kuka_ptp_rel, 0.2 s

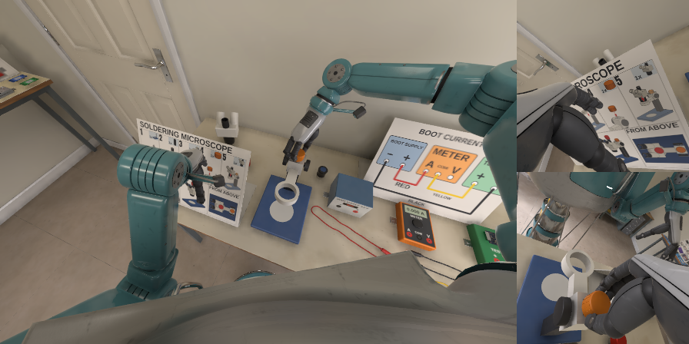R joints 95 43 -105 82 130 -72 -91, 457 -197 230, 1 -1 -100, -47 88 -1, 29, tips 15 24 124, 21 69 125, 4 68 125. L joints 20 -3 -29 134 -14 -115 21, 398 98 243, 0 0 -100, -100 0 0, 96, tips 15 12 123, 21 -106 124, 4 -106 125. Torso joints 362. Base. Camera 121 -12 647, 56 -9 -82, -16 -99 0

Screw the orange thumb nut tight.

R: PTP_REL {A1 2.20, A2 6.51, A3 -2.82, A4 10.34, A5 -5.59, A6 15.24, A7 21.67}
R: GRIP(14.6)
L: PTP_REL {A1 0.08, A2 -0.04, A3 0.00, A4 -0.11, A5 0.00, A6 0.00, A7 0.00}
